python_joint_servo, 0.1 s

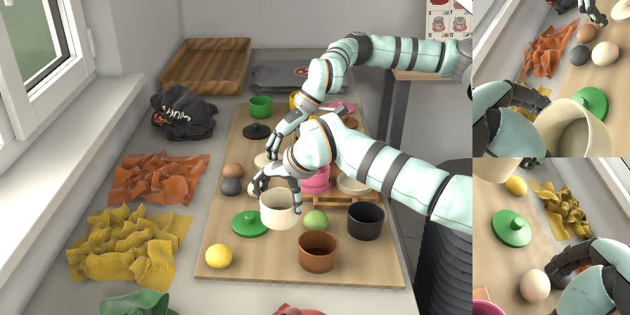R joints 109 33 -69 85 91 -85 75, 609 69 117, 0 0 -100, 89 46 0, 56, tips 13 5 105, 20 74 105, 5 73 105. L joints 93 82 -62 95 116 -70 22, 623 272 139, 1 0 -100, -84 55 0, 73, tips 12 4 105, 20 -82 106, 5 -82 105. Torso joints 119. Base. Camera 603 987 690, 12 -84 -53, -99 -11 -5
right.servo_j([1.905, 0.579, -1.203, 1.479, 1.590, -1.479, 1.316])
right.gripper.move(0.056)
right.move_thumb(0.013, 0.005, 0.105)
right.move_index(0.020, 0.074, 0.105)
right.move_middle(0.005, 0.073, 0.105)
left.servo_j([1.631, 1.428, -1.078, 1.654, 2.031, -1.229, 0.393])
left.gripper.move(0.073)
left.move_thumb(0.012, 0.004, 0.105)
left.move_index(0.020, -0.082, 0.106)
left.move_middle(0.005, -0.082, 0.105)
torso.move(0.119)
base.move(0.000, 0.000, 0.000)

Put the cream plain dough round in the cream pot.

right.servo_j([1.864, 0.548, -1.149, 1.360, 1.615, -1.393, 1.028])
left.servo_j([1.685, 1.439, -1.059, 1.767, 2.082, -1.286, 0.452])
left.gripper.move(0.058)
left.move_thumb(0.013, -0.002, 0.106)
left.move_index(0.019, -0.076, 0.107)
left.move_middle(0.005, -0.080, 0.105)
